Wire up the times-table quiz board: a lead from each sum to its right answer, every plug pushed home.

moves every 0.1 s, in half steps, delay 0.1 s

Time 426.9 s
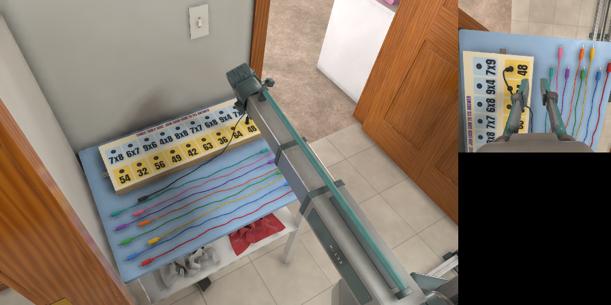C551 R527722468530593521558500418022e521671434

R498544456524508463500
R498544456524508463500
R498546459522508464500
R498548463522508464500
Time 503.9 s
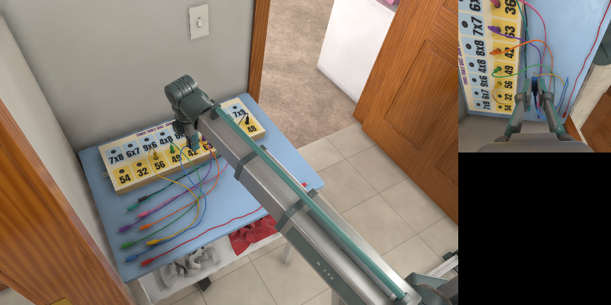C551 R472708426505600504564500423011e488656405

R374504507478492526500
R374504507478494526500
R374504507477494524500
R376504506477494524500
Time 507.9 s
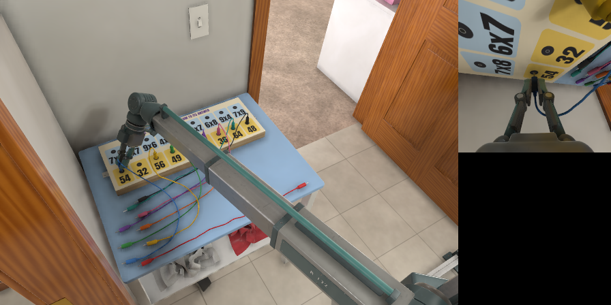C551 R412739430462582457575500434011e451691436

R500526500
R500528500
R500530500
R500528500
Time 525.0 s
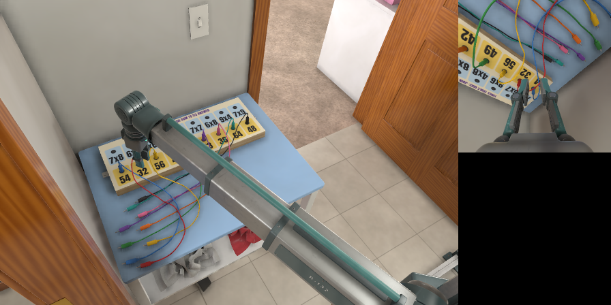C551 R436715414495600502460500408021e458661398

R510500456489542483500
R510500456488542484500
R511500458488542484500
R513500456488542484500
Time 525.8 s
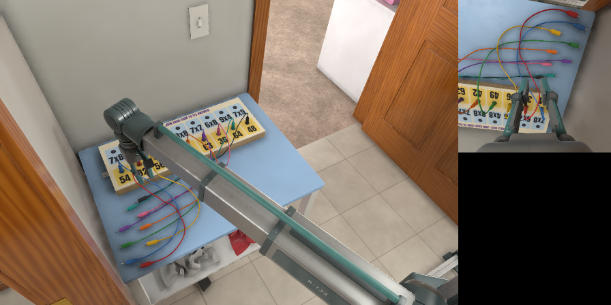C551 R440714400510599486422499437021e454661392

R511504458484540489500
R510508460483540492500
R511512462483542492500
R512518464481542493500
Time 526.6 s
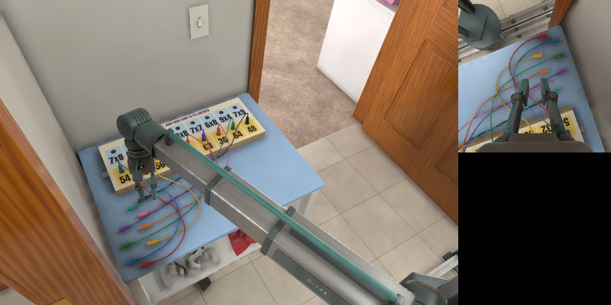C551 R444719385505591459401500487021e460668392

R511524465481542500500
R511524465481542500500
R513524465481542503500
R513522465482540505500
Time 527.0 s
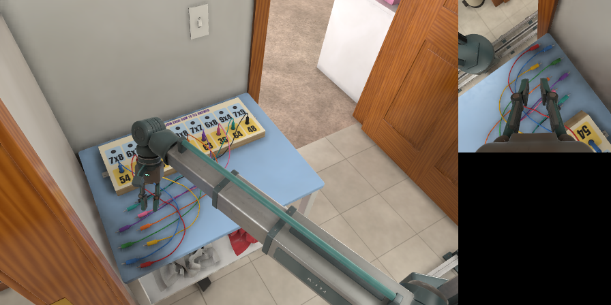C551 R446723379493586449401500513021e468675392

R512522464482540505500
R512522464483542506500
R513522465481542507500
R515522464482542509500
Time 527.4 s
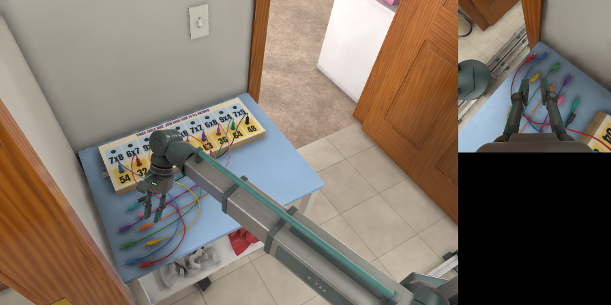C551 R448727372477579444407500538021e478681388

R513524465483542511500
R512524464485542510500
R513524465485542510500
R515526467486542511500
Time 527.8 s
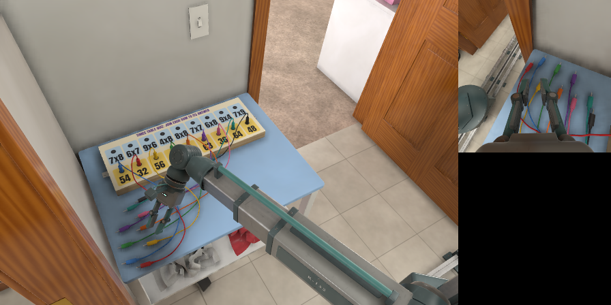C551 R450731367460572444418499557021e491689382

R514530470487542513500
R512532474488542515500
R510536475488540515500
R509538477490536514500
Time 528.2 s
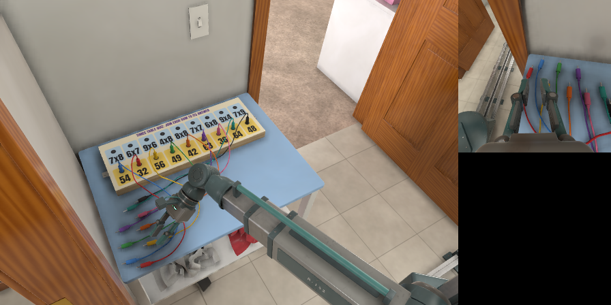C551 R452737361439563452438500579021e504697372

R509540477492528510500
R509540480
R506532484
R502518492
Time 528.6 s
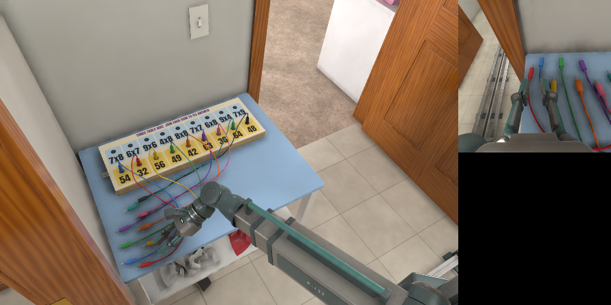C551 R454743357429557459450500587021e512705363

hold
hold
hold
R488506489500510500500
R472514475500518500500
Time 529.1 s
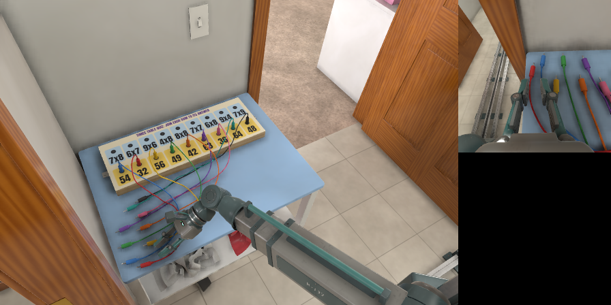C551 R454745356429557460451500587021e512707362

R459524462500526500500
R453530459500528500500
R462530470500522500500
R475526483
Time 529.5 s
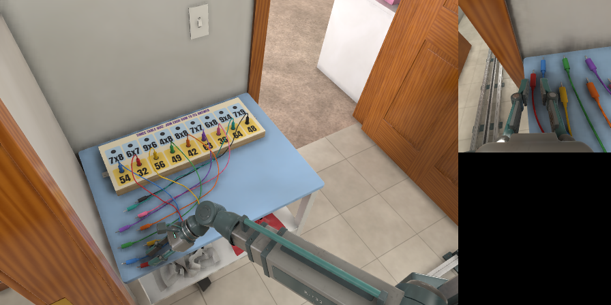C551 R447750350424557471464500593021e510710353

R488518493
R496514498
hold
R500504500
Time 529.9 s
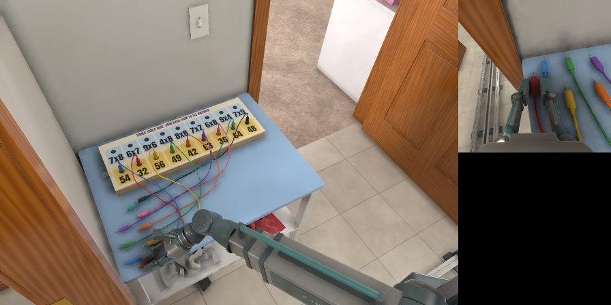C551 R445753348423557473468500595021e508713349

hold
R500502500500500500479
hold
hold
hold
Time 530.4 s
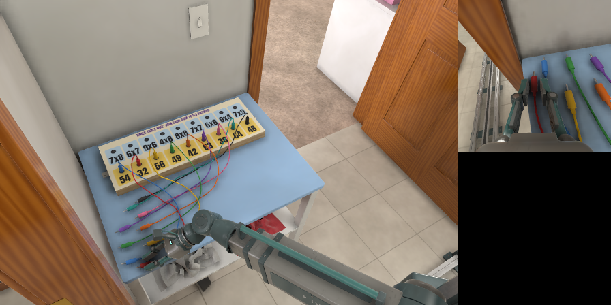C551 R445753349422557473468500595020e508713349

hold
hold
hold
hold
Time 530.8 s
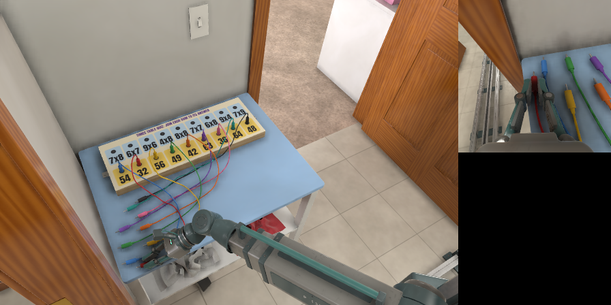C551 R445753349422557473468500595012e508713349

R500480500501500497500
R498454504503500493500
R497422521505500485500
R496402538509498477500
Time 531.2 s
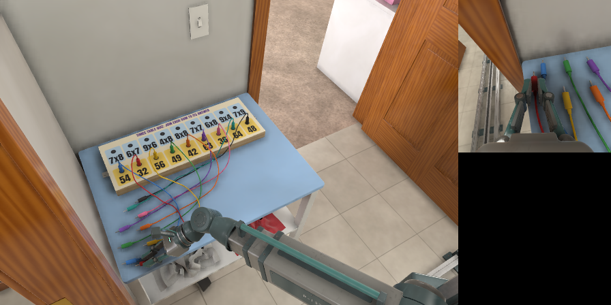C551 R445750349423559474468500595012e508710349

R496392553511498472500
R494388558511500469500
R494388561511500469500
R493392564510500467500
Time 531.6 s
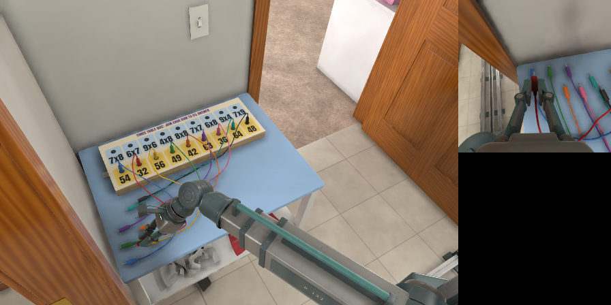C551 R444732357434571477467500594012e502690355

R493402575512500466500
R493416590512500466500
R492438607512500466500
R491456617512500466500
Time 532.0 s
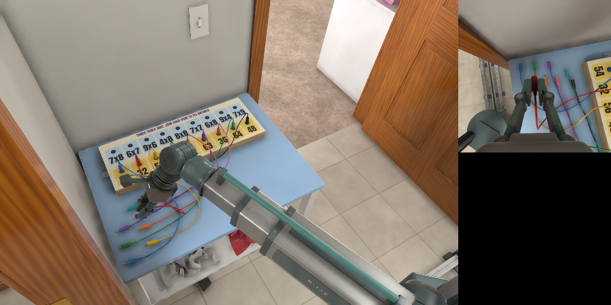C551 R443712372452586483467500594012e491668364

R490466622512500466500
R491470624512500466500
R491474624513500468500
R492476626513498468500
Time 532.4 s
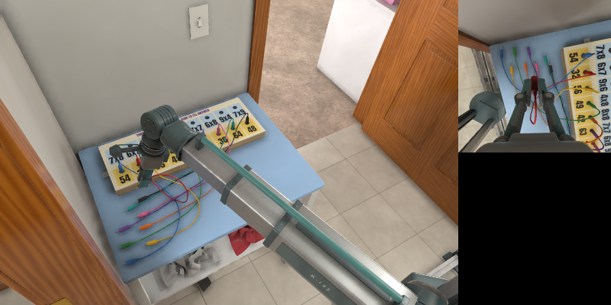C551 R442707391468594488467501594012e479657381

R492480626513498468500
R492486626513498465500
R493494627513500465500
R493500627512500466500
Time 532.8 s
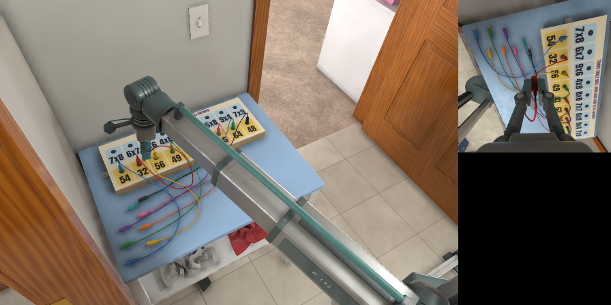C551 R440703416490599496466500594012e466651399

R493504627513500468500
R491504627513500468500
R492504626513500468500
R492504629513500468500
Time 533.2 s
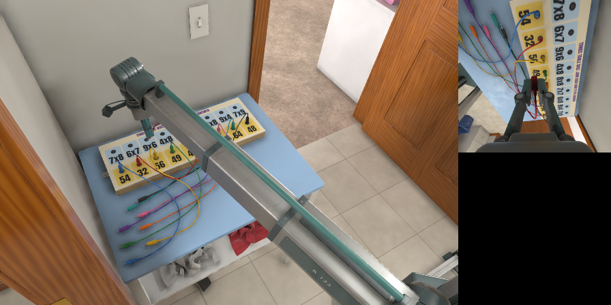C551 R439703438510599503466500594012e453651417

R493508627515498467500
R492514626513498465500
R493538611515498464500
R494566594514500463500
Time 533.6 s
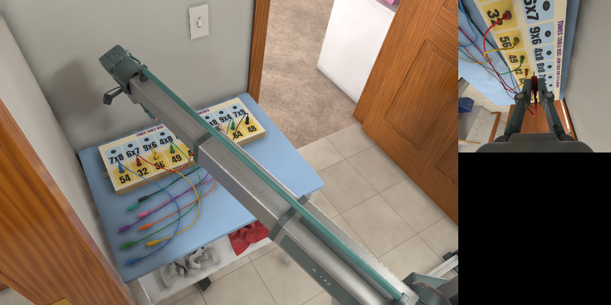C551 R438705461530595511465500594012e440654435

R495596563513500465500
R496612535513500468500
R499612513510498475500
R499602503508498483500
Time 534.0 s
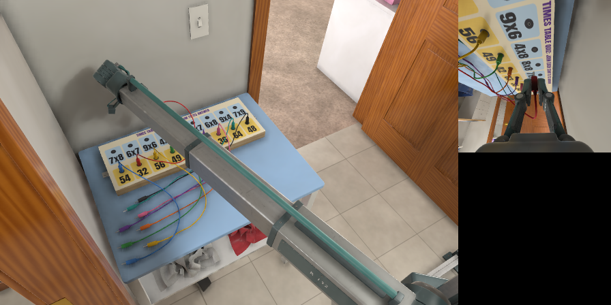C551 R438722472549585518466500594012e429671444

R500580500
R500558500
R500534500
hold
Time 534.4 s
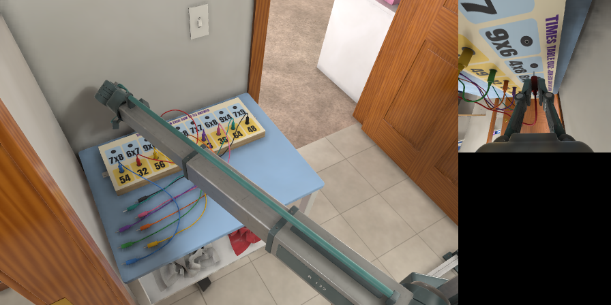C551 R437735472554582520465500594012e425687443

hold
hold
hold
hold
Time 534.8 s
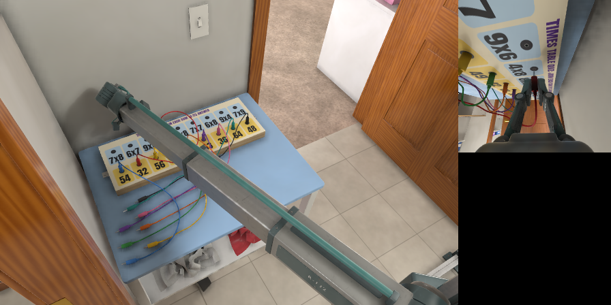C551 R437737472553582520465500594012e425689443

hold
hold
hold
R500504500
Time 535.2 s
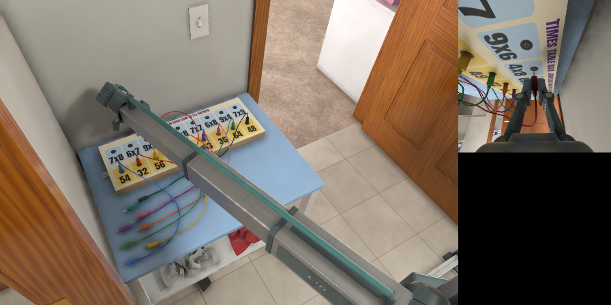C551 R437737472553582520465500594012e425689443

R498508501
R499514503
R499516503
R500520500
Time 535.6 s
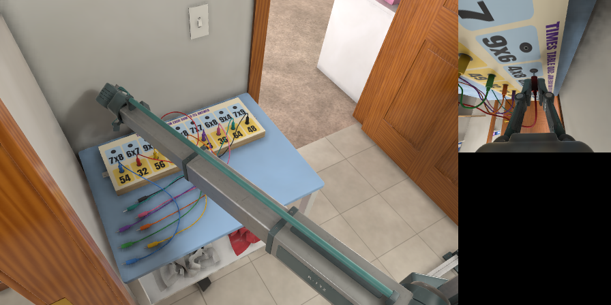C551 R437738472553582520465500594012e425690443

R500522500
R500526500
R500528500
R500532500
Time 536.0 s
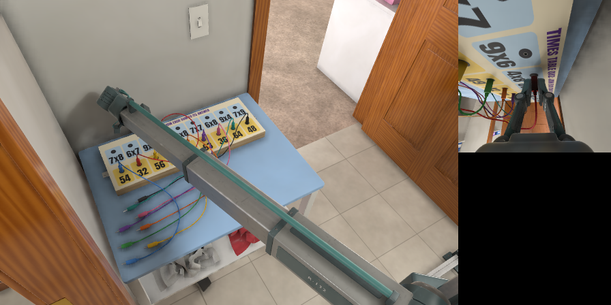C551 R437741472554582521465499594012e425693443

R500532500
hold
R499528503
R499514503497500502500
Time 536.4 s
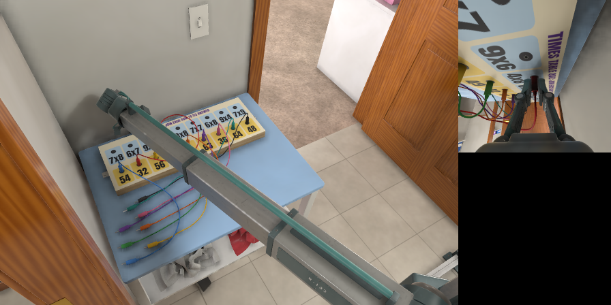C551 R437742472555581521465499594012e424695443

R499502503
R499498503
R499496503
hold
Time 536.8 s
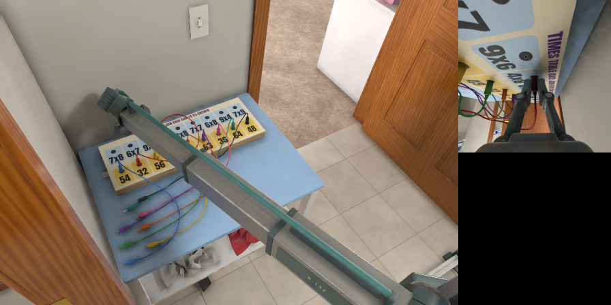C551 R437742472554581520465500594012e425694443

hold
R498496501500500500510
R498496501500500500509
hold
R500498500
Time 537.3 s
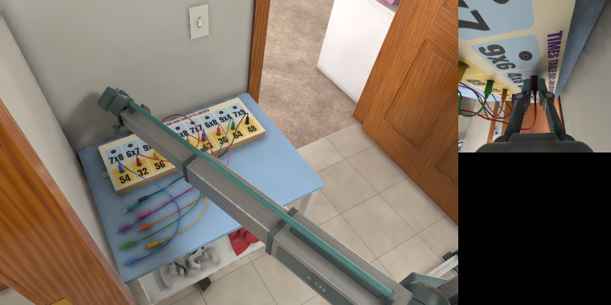C551 R437741472554582520465500594015e425694444

hold
hold
R496490498501500502500
R485472495
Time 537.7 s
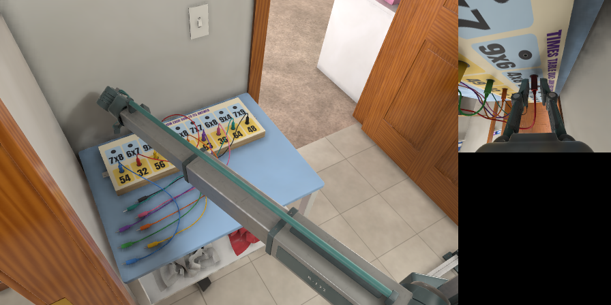C551 R437741472554582520465500594021e425693444

R480446480496500509500
R480420461492500521500
R490404440487500532500
R500400426486502537500
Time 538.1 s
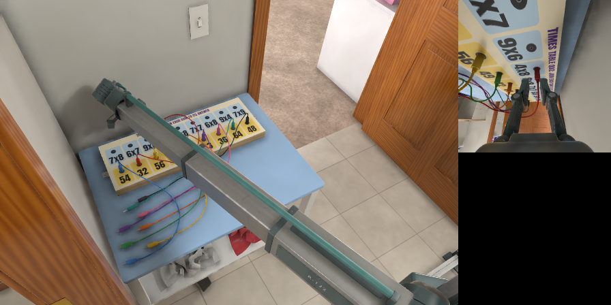C551 R434731468547586518465500594021e425685442

R506414413484502541500
R509436399485502543500
R511458386485500543500
R511478377484500541500
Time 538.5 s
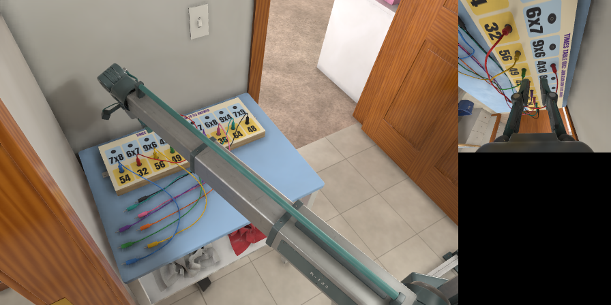C551 R435717452524597509466500594021e437665432

R510490375484502541500
R511496372484502541500
R511498372484502541500
R511498372484500541500
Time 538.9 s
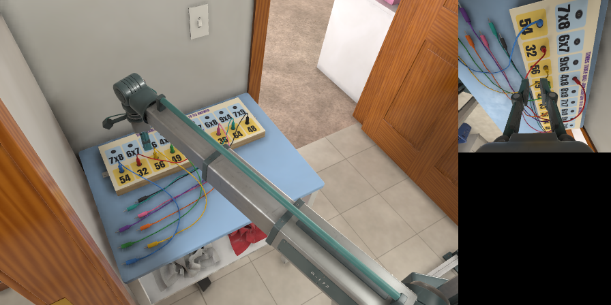C551 R437715430499600500467500594021e453661415

R512504374484500541500
R512512374485502540500
R513524375485502540500
R513534378484502541500
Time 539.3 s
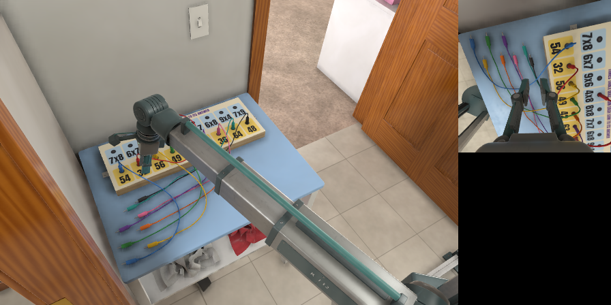C551 R439716407474596491467500594021e470663398

R513542383485500543500
R511548384485500543500
R511550384486500542500
R511550384485502540500
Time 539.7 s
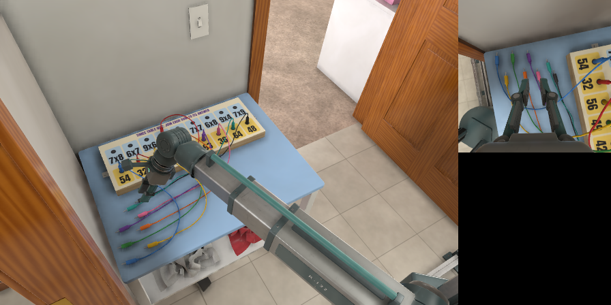C551 R440723386451585483468500595021e485674381

R512554385485502540500
R513558387485502540500
R512562400487500539500
R511566420488500534500
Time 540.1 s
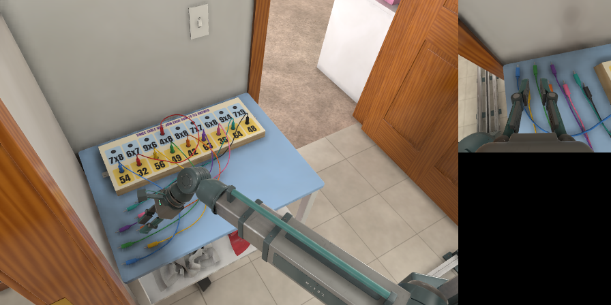C551 R442733366431569477469500595021e499690364

R507564441492500524500
R505554456494500513500
R503536472
R500518486
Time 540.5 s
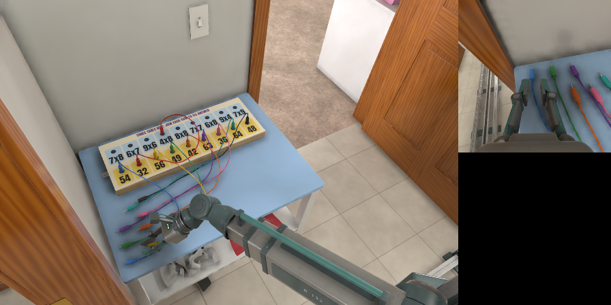C551 R443744355422557474469500595021e506705355

R500508496500500500500
hold
hold
hold
R485506495
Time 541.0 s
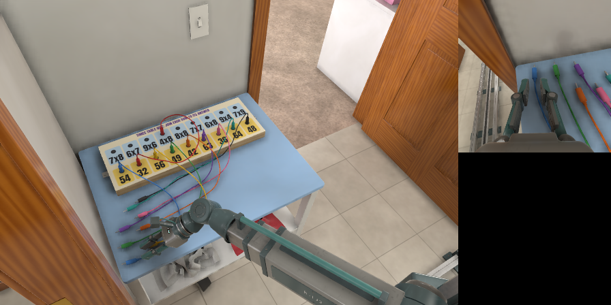C551 R443745354422557474469500595021e507707353

R469514489
R454526484500498500500
R450532482
R460530485
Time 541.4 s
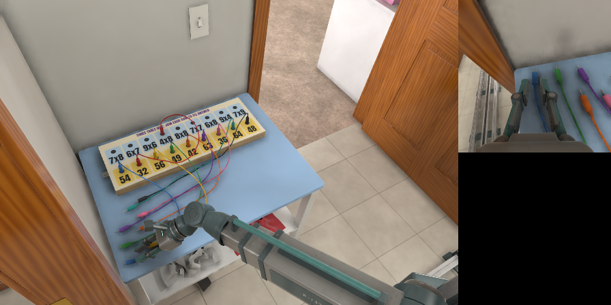C551 R438748352422557474468500595021e503709353

R476524492
R488518496
R496512498
R500508500
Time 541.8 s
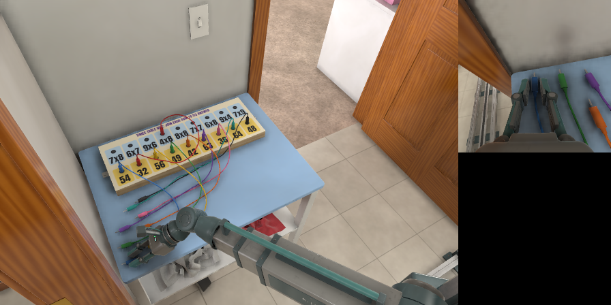C551 R434752351422557474468500595021e498713352

hold
hold
R500500500500500500479
hold
hold
